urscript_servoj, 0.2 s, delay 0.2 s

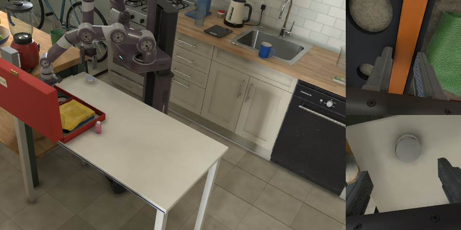R joints -17 18 33 127 3 2 -11, 289 -119 926, -1 0 -100, -43 90 0, 94. L joints -18 75 3 56 0 45 -46, 571 27 843, 1 0 -100, 90 44 1, 33. Torso joints 774. Base. Camera 905 1857 2048, -45 -68 -58, -87 47 12
servoj([-0.2988, 0.3149, 0.5807, 2.2113, 0.0444, 0.0409, -0.1921]) # right
rq_move(0) # right
servoj([-0.3076, 1.3137, 0.0588, 0.9814, -0.0020, 0.7774, -0.8055]) # left
rq_move(166) # left
set_torso([0.774])
set_base([0.000, 0.000, 0.0000])

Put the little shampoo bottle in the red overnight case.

servoj([-0.2993, 0.3147, 0.5810, 2.2109, 0.0460, 0.0411, -0.1932]) # right
servoj([-0.2851, 1.1255, 0.0900, 1.1386, -0.0011, 0.7761, -0.8286]) # left
rq_move(133) # left
set_base([0.000, 0.000, -0.0003])
